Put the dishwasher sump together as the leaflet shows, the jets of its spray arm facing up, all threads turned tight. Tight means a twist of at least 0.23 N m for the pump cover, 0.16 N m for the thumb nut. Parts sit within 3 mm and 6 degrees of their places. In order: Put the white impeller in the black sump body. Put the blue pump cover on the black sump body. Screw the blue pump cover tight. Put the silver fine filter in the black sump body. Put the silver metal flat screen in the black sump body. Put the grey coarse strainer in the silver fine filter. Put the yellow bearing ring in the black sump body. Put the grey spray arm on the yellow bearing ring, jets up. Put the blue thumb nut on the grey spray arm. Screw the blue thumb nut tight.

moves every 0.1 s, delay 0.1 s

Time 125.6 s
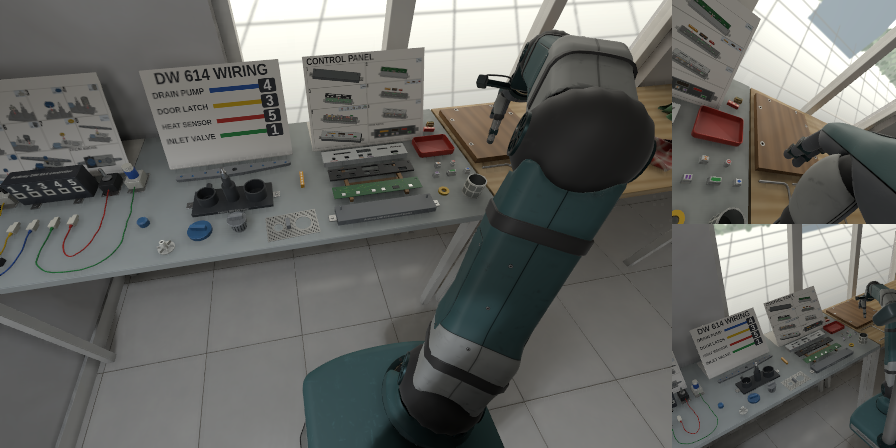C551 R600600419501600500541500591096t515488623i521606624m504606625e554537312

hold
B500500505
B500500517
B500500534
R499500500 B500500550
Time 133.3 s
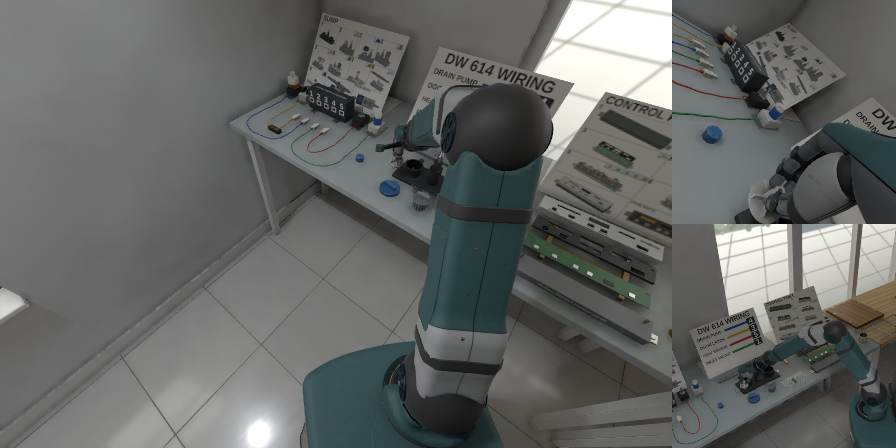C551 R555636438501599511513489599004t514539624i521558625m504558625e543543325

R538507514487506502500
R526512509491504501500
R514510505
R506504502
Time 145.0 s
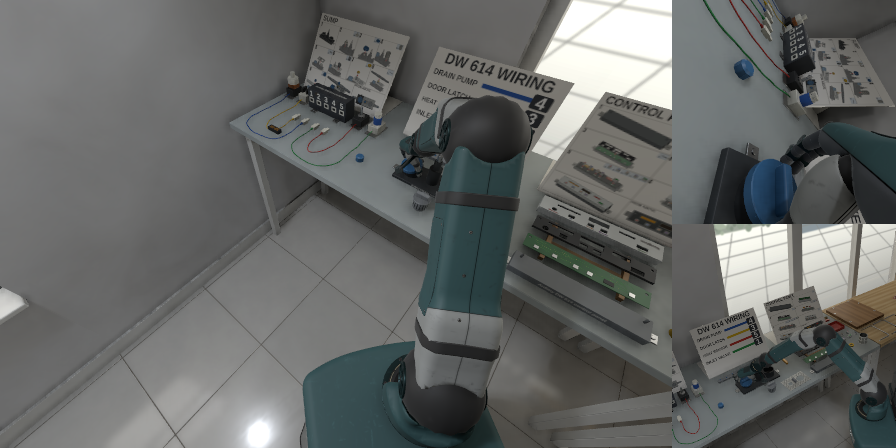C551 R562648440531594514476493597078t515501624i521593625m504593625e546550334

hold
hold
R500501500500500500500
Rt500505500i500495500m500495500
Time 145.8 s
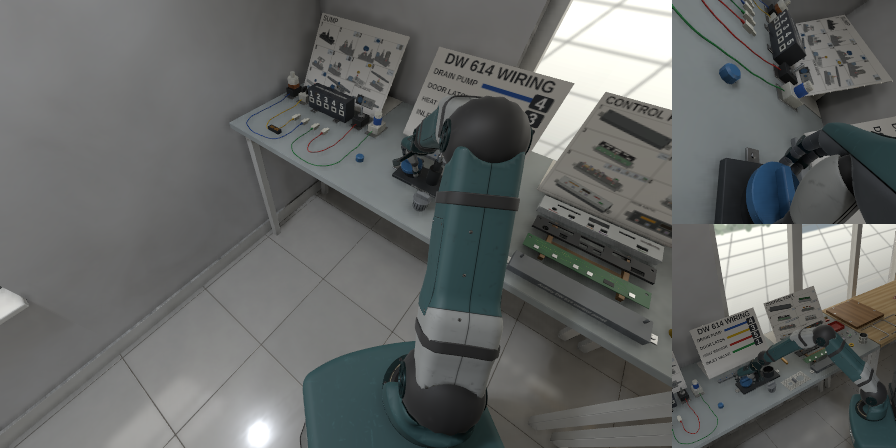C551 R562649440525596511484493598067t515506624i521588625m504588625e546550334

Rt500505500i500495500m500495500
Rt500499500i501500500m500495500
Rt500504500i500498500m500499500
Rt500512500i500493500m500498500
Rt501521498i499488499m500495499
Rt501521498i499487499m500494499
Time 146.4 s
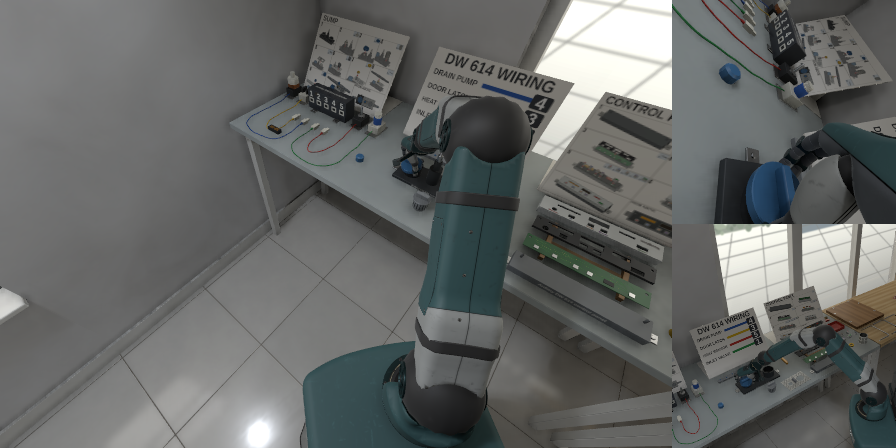C551 R562649440525596511484493598061t515509624i521585625m504584626e546550334

Rt501521498i499486499m500492499
hold
hold
R502498501498505505500i500486499
R504495502497511510500
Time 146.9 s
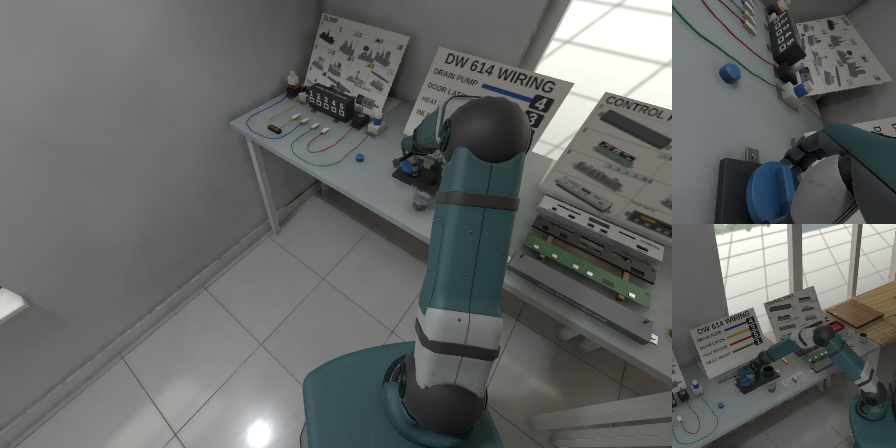C551 R562648440523597509486494599060t515509624i521584625m504584625e546550334

R506494503496515512500
R507495502497515512500
R506497502498513510500
R505498501499510508500
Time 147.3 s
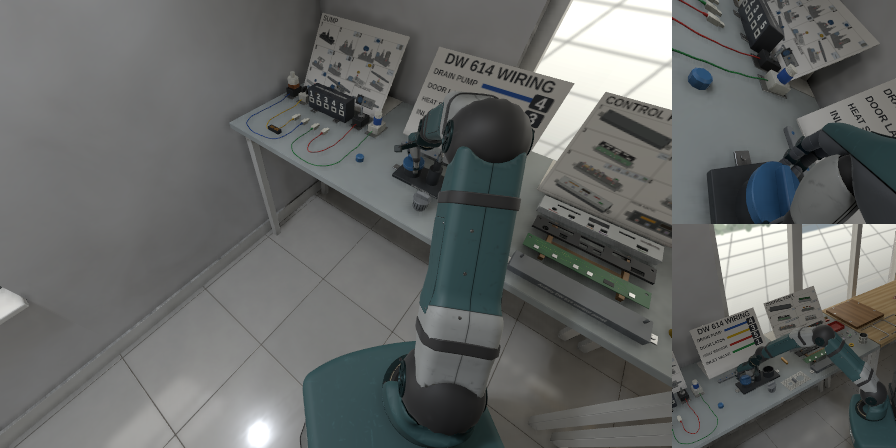C551 R563647441508600502507498600060t515509624i521584625m504583625e548551335

R504499501499509506500
R504500501499508506500
R503500501
R502500500500502501500
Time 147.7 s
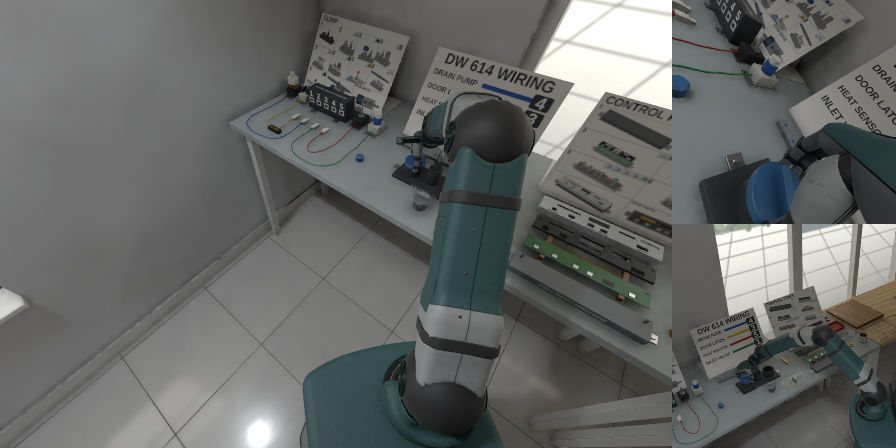C551 R565647441501600500518500598060t515509624i521584625m504583625e548552336

hold
R500500500
hold
R499505500
R499509500
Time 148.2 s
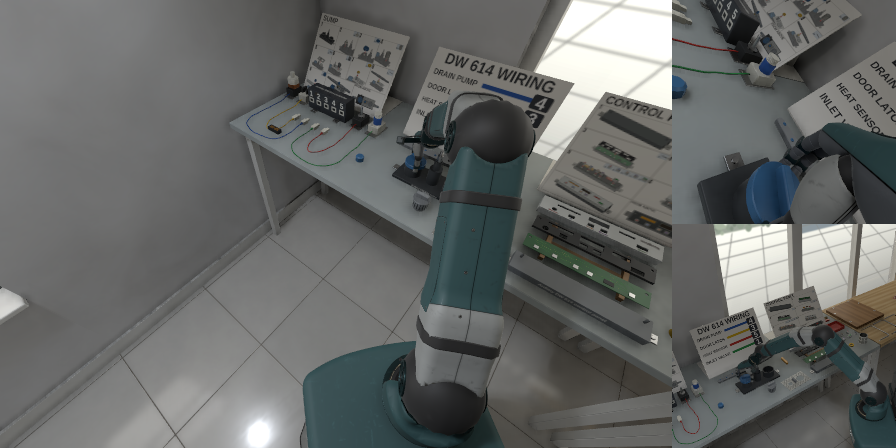C551 R565647441500600500518500598060t515509624i521584625m504583625e548552336

hold
R500502500t501516499i499490499m500495499
Rt500506500i499497500m500499500
R500500500t500499500i500501500m500502500
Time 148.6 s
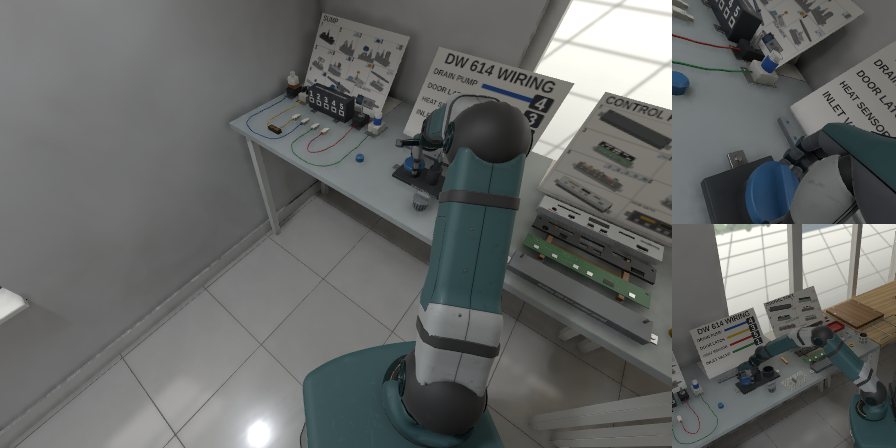C551 R564649441500600500518500598063t515507625i521585625m504584625e549553336

Rt500497500i500504500m500504500
Rt500495500i500505500m500506500
Rt500495500i500505500m500506500
Rt500497500i500503500
R499498501501500500500t500495500i500506500m500506500
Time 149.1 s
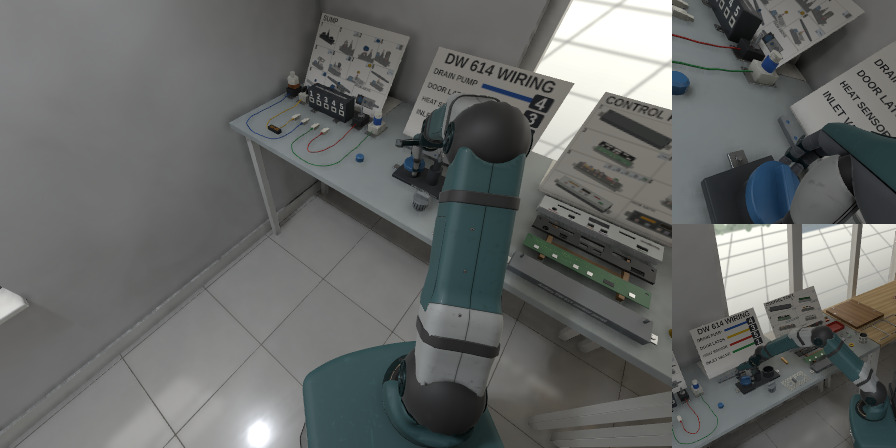C551 R564649441500600500518500598073t515503625i521590625m504591625e549553336

R496492502505500499500t500494500i500506500m500506500
R493485505509499499500
R492484508513499498500t500498500
R494487512516499497500
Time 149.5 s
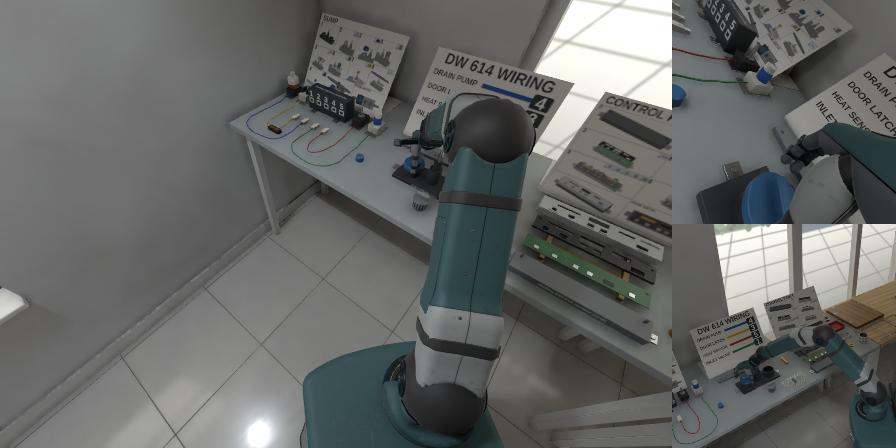C551 R562644444502599512517488598084t515497625i522596625m504596625e547550334

R499490513518499497500
R503492512517500497500
R502496512512500498500
R498501512505499499500
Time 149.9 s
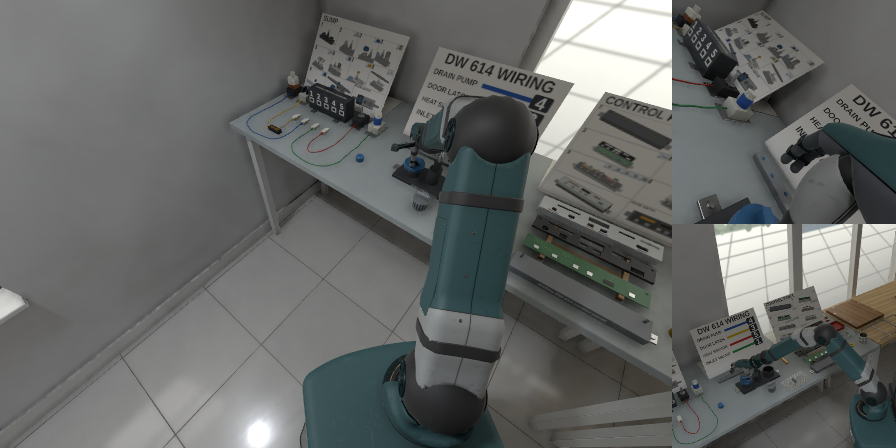C551 R563640450506594533516467593086t515495624i521596625m504596625e547550334

R496502512t500503500
R499503511
R503503512
R506503511t501503501
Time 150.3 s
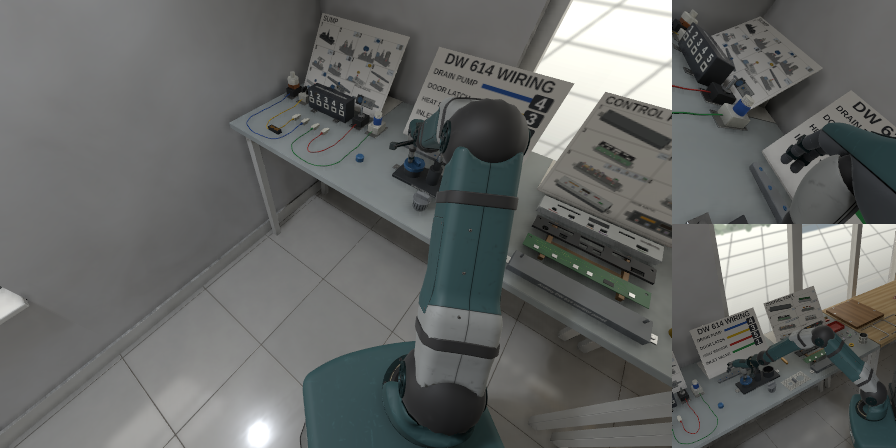C551 R562640455506594534515466593087t515495624i521596625m504596625e547552336

R509503509500501500500t501504501
R511503507501502500500t500506501
R513503504501502500500t498506501
R513502502t495506501
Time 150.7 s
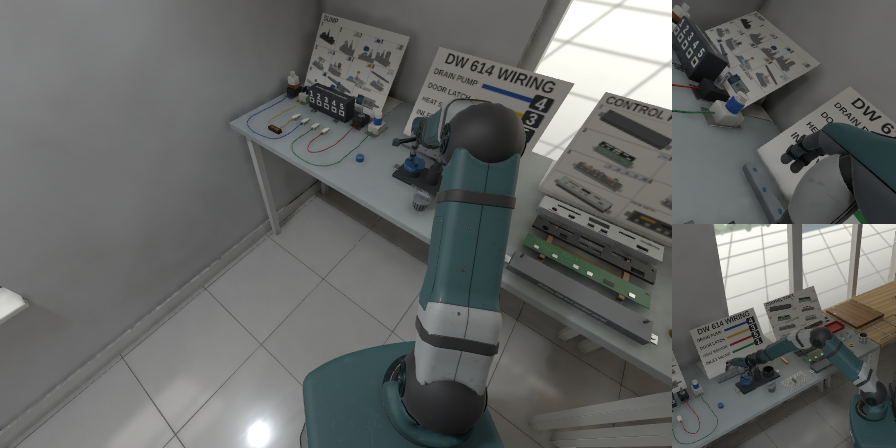C551 R566640457506594534517466592084t520497624i521596625m504596625e549554338

R513502498500502500500t494504500
R512502495500502500500t493502500
R510501492t492499499
R507501490500501499500t493497499
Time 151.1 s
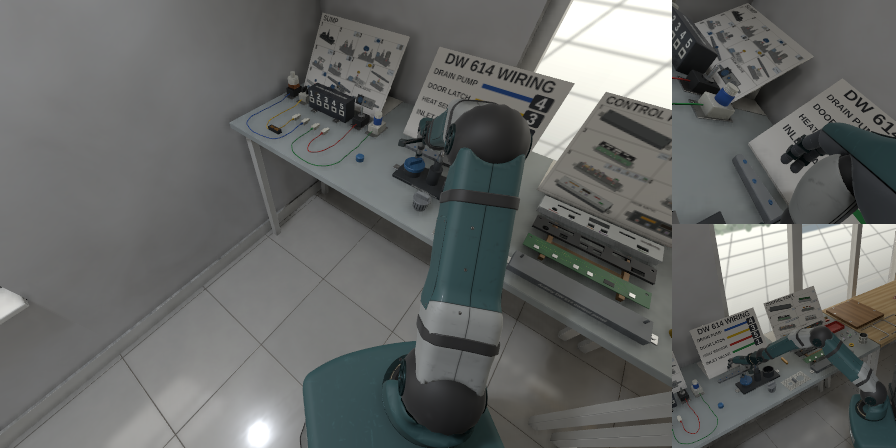C551 R571641455507594534520466592078t515504625i521596625m504596625e550554337

R504501488t494495499
R501502486t496493499
R497501487t497492499
R492501489t499492499
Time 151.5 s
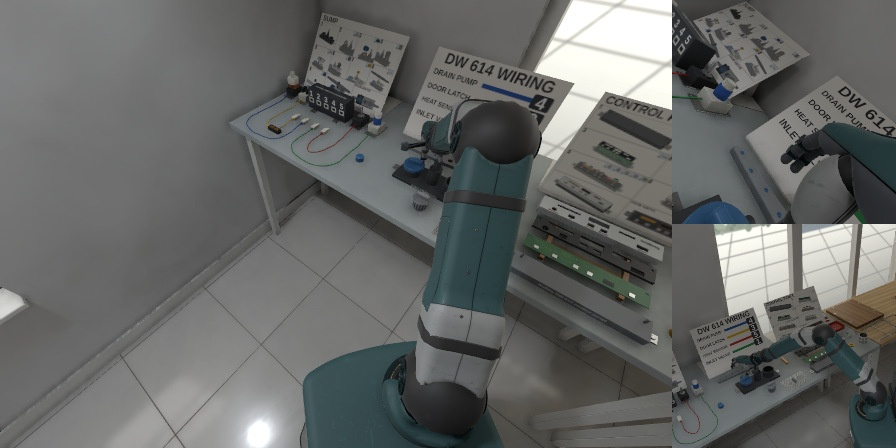C551 R572641451508594534520465592077t511504625i521596625m504596625e550551334

R488501490499498500500t501489498
R485501491t504485498
R485501491499498501500t509482498
R487502492499499501500t512479498
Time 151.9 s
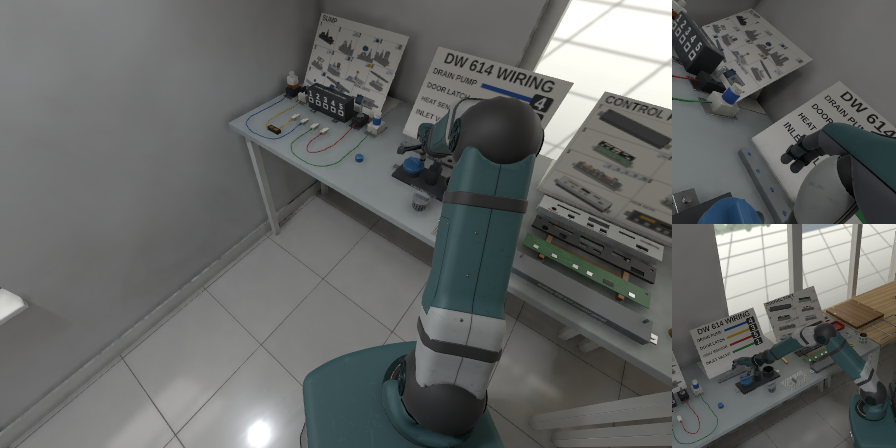C551 R566640448507594535517465592070t499511623i521596625m504596625e548549333

R491503493t519475498
R497504496t523472498
R508504500499503502500t528469497
R518504503499504502500t532469496
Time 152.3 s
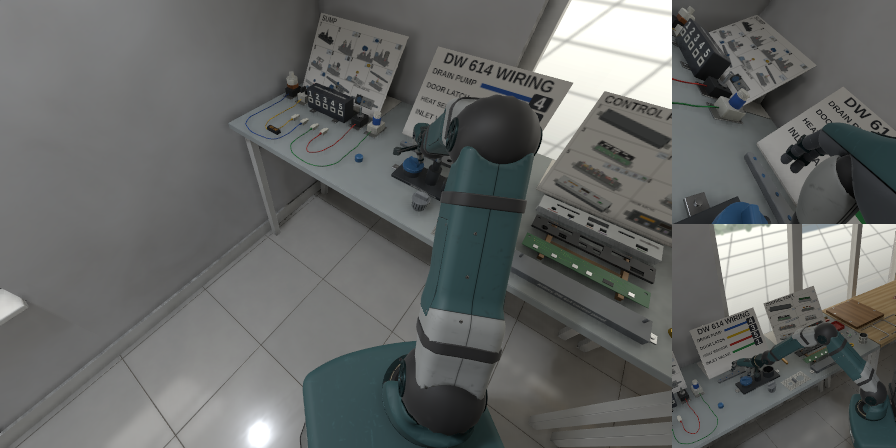C551 R566640449508594535516465592077t500504623i521596625m504596625e547549333

R521504505499505502500t535471495
R519504507498504502500t531474493
R513499507494503503500
R506492504489502504500t521485494
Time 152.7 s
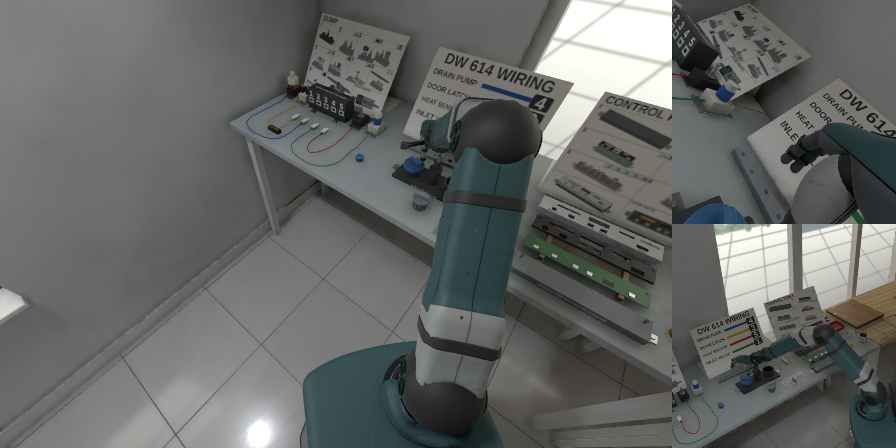C551 R572640452507596528519471594093t516488622i521596625m504596625e550552335

R491486494486500504500t519489495
R478484484485498504500t516492496
R483490486490499503500t499506502
R496497495t487515505
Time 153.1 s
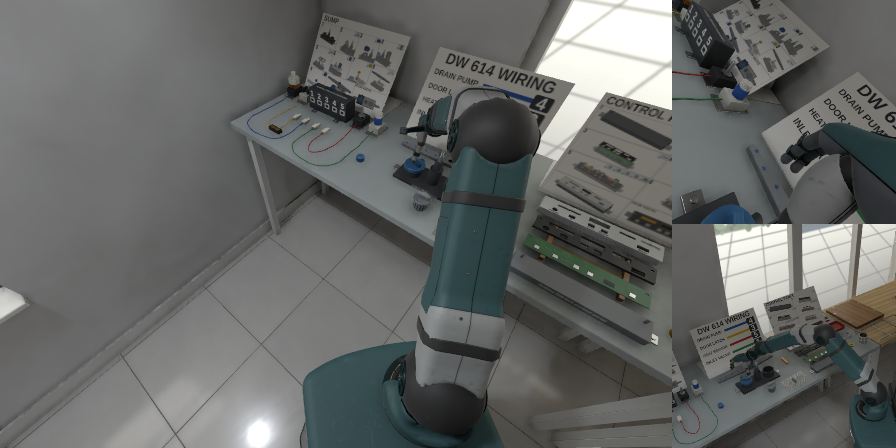C551 R566635448503599513518486597096t531481619i521596625m504596625e548550334

Rt486515505
hold
hold
R500500500t497501500i499502500m500494499
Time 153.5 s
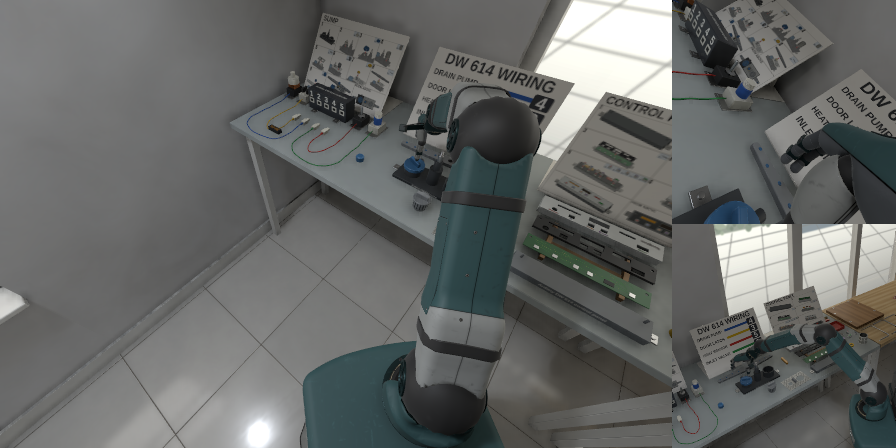C551 R566635448503599513519487597085t518496624i521596625m504596625e548550334

R499500500t498497500i497505500m501473492
Rt498494499i495507499m502453471
Rt499493499i495507498m502457455
Rt500495499
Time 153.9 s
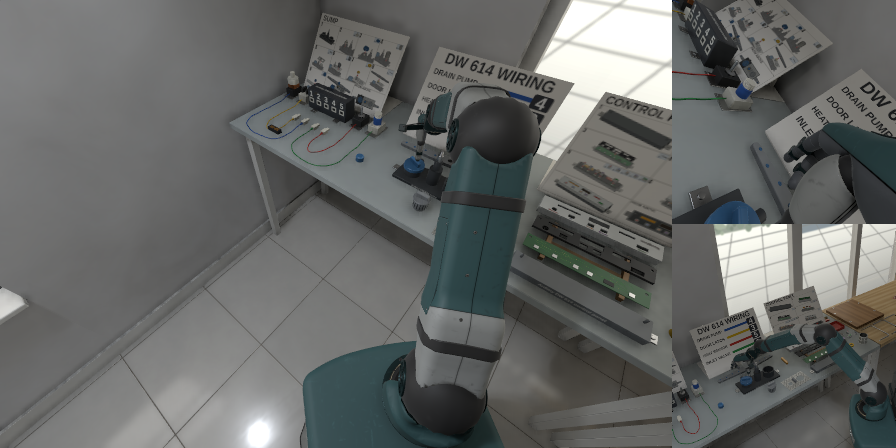C551 R566635448502599513519487597071t515491624i517603624m505550598e548550333

hold
Rm500498493
Rm500500495
Rt500502501i500498501
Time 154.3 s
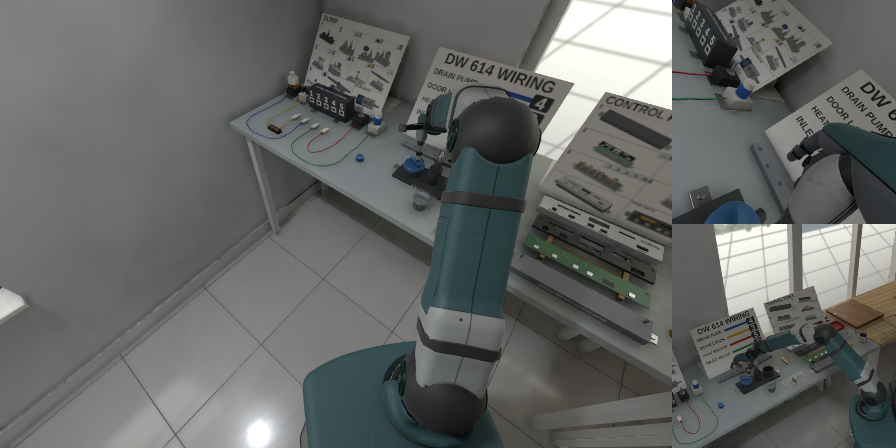C551 R566635448502599513519487597071t515488623i515606623m506543577e548550333

R505492494501501500500t500516501i500484502
R513480484504504500500t500511501
R524477471508507500500t500512500
R532487460511509500500t500506500
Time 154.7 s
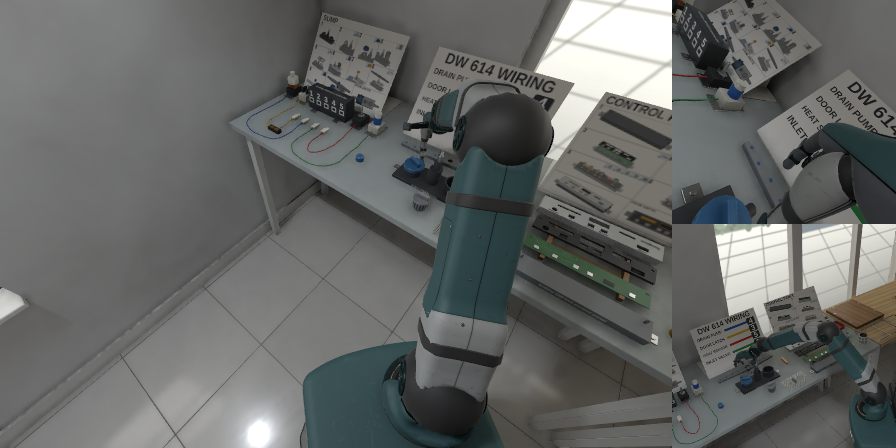C551 R571629442503598518523481595052t515500626i516590626m506544575e549544327

R537497455512510500500
R539500454510511499500t500497499i500499500
R540501454507511500500t500503500i500490500m500500498
R541501455503512501500t500499500i499500500m500500499
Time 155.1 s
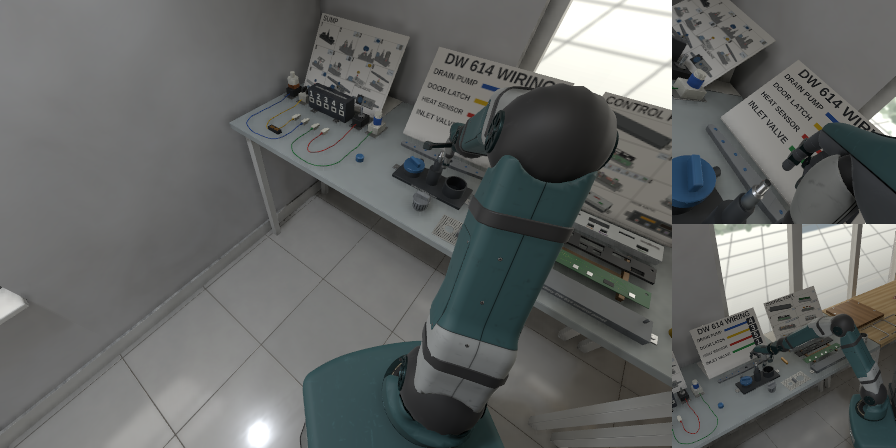C551 R586628424507595532537468587048t515503625i516587626m506544574e551537313

R541500455501512502500t500508500i500495500m500500499
R541500455501512502500t500500499i500505500m500500501
R541500455501513502500
R541501454500513502500
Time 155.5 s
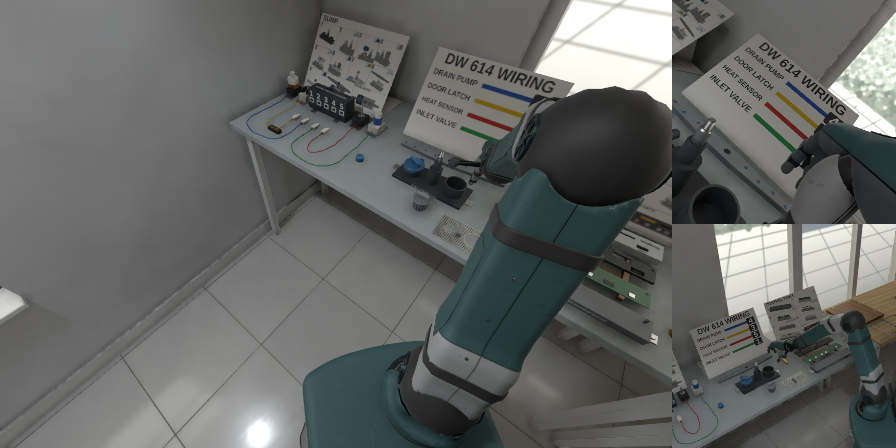C551 R602628406510594533553467578045t515506624i515588626m506544574e552533304

R542500454501513502500
R542500454501514502500
R542500455501514502500
R541500455501514502500
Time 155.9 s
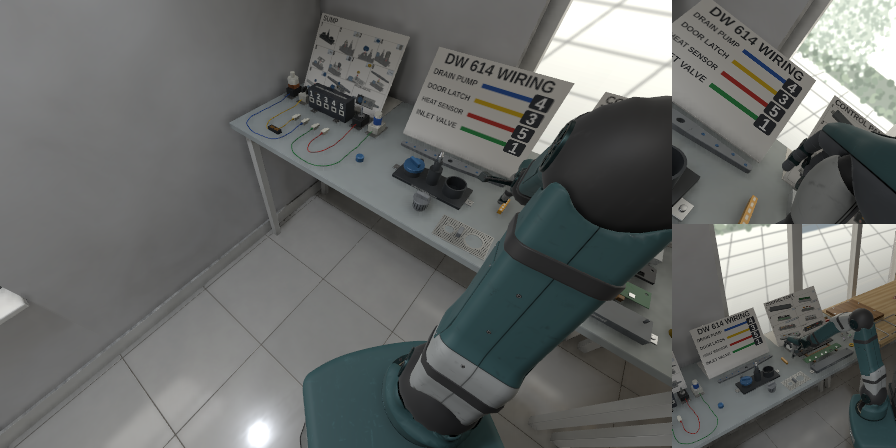C551 R618628387513594533568467566047t515505624i515589626m506544574e553531297

R542500454501514501500
R542500453501515501500
R542500454502515501500
R542501454502515501500
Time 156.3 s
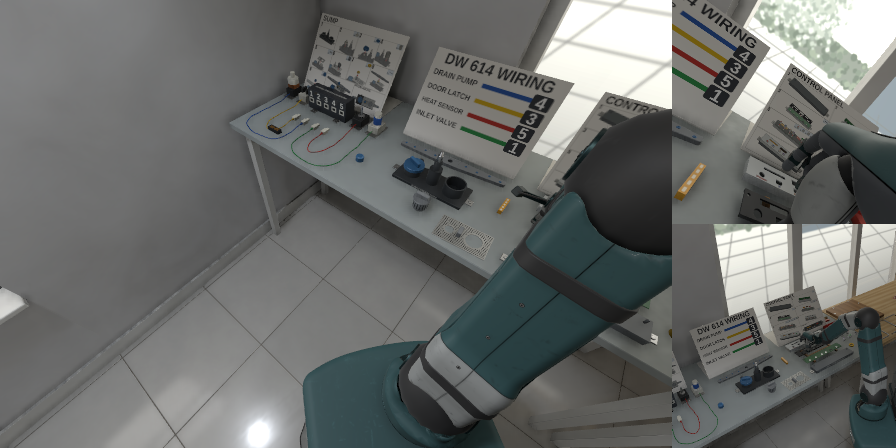C551 R634628369518593532580467550047t515505624i515589626m506544574e555530292

R542501453501515501500
R542500453501515501500
R541500453502514501500
R541500453502514501500
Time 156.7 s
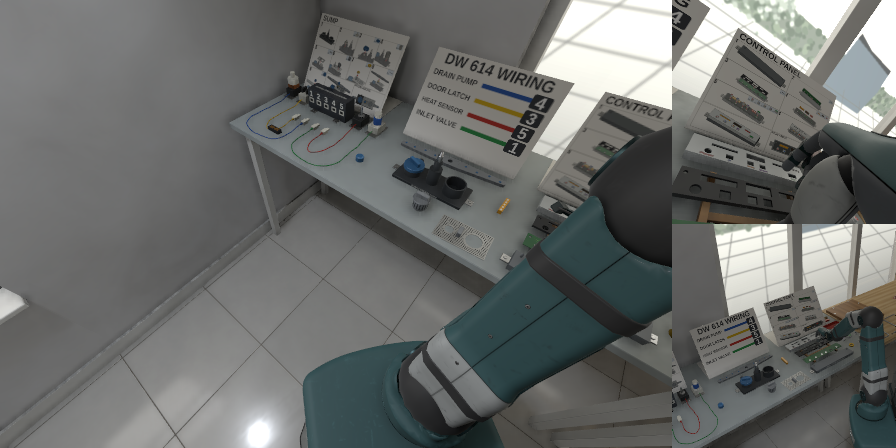C551 R650628351523592531589468531047t515505624i515589626m506544574e558531289

R542500453502514500500
R542500453502514500500
R541500453502514500500
R541500453502513500500
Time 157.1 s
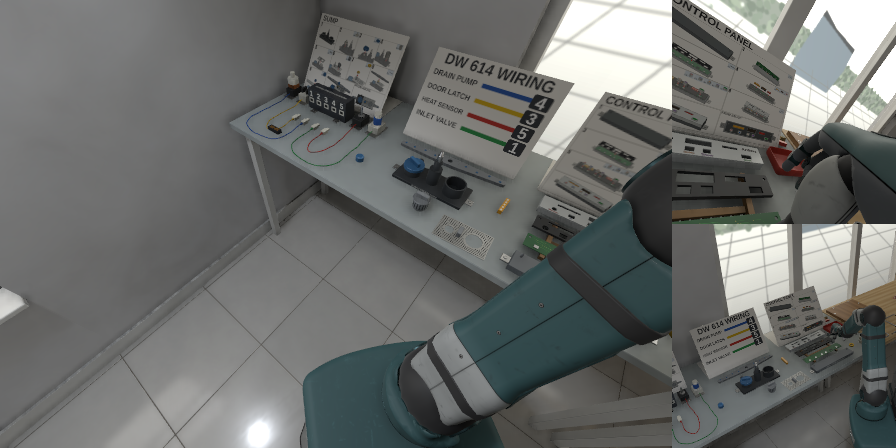C551 R668628330529591529594467510047t515505624i515589626m506544574e564532287

R541500452502513500500
R541500453502513500500
R541500453502513501500
R542500453502512503500
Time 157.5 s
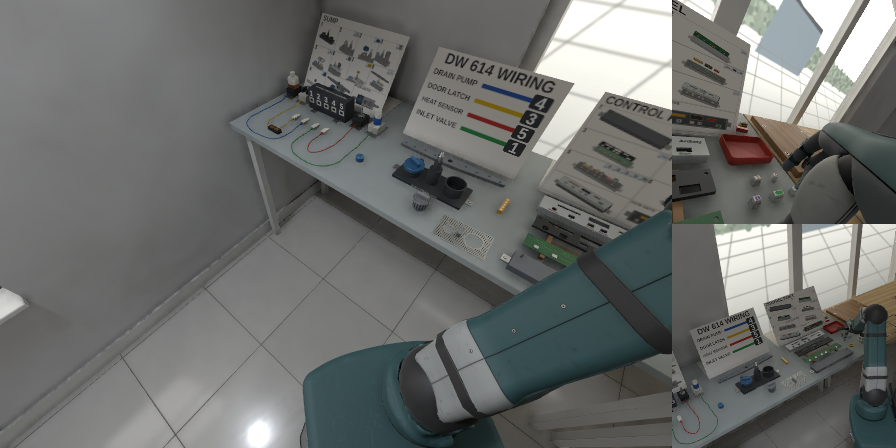C551 R683628314532591527595468494047t515505624i515589626m506544574e572535284

R540501455503513507500
R537503458504513511500
R534509462505513514500
R530517465506513515500
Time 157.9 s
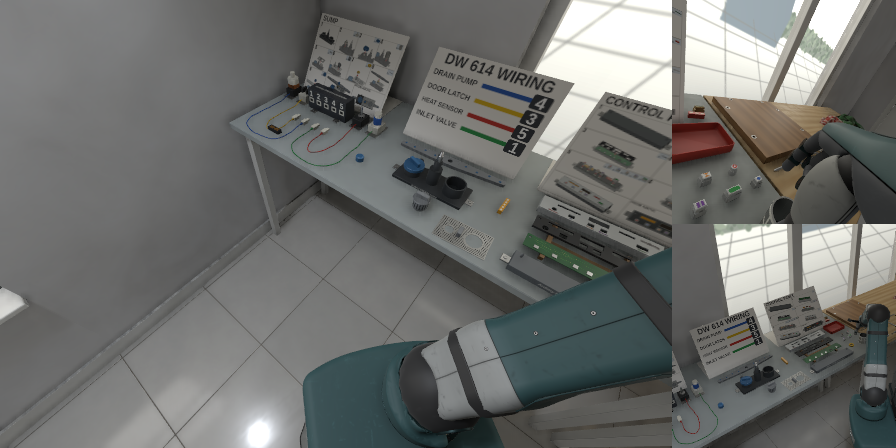C551 R698630298523593527596483476047t515505624i515589626m506544574e583540280

R524525472506511513500
R516530481505509510500
R508524489503506506500
R503512495
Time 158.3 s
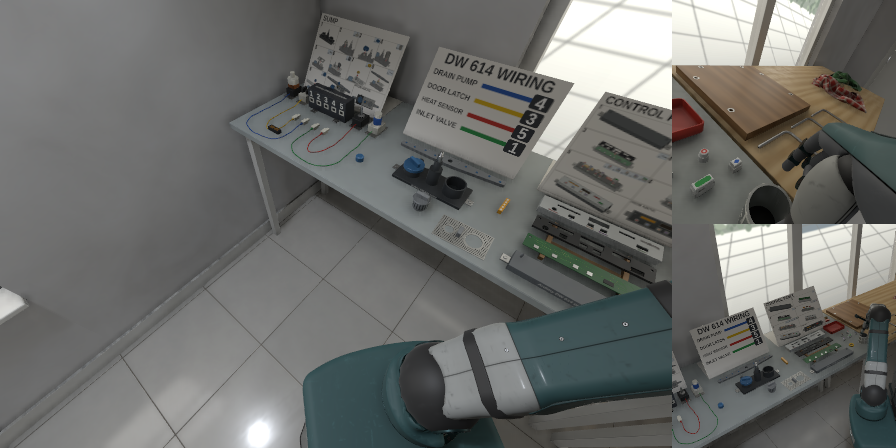C551 R704641290512594532592501462047t515505624i515589626m506544574e593548278

hold
hold
R500501499t500503501
R499507499t500506501i500496500
